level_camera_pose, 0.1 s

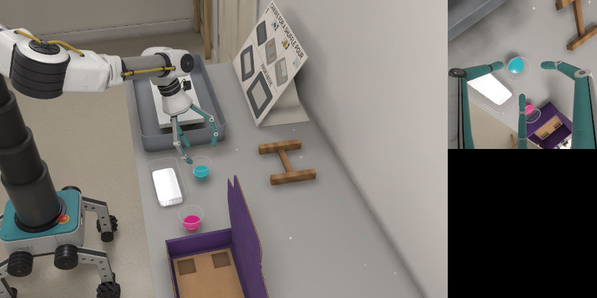R -80 930 1020, 31 95 -11, 60 -28 -75, 88, tips 0 -50 200, 43 25 200, -44 25 200. Base. Camera 1044, 0 67 74, 100 0 0
R480732505531595489560472425088t500500500i500500500m500500500 B500500500

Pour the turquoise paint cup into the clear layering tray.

R480732505531595489560472425069t500506500i493496500m508496500
